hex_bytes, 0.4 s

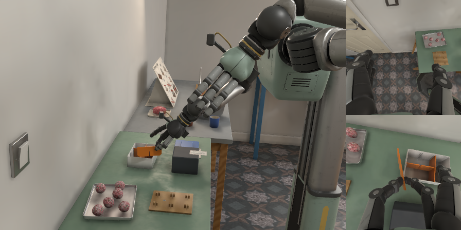R -30 646 1567, -64 77 3, -10 -12 99, 0, tips 0 -7 143, 23 78 145, 0 6 146, -23 87 141. L 89 259 933, -60 80 3, 19 11 98, 126, tips 0 76 145, 23 -74 147, 0 -74 147, -23 -74 147. Base. Camera 754, 2 31 95, 100 -5 0

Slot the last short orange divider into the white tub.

897A518D75FE7B2A68FFF800800800800800800800800800800800800801801800800800800000800800800800800800800800800800800800800800800
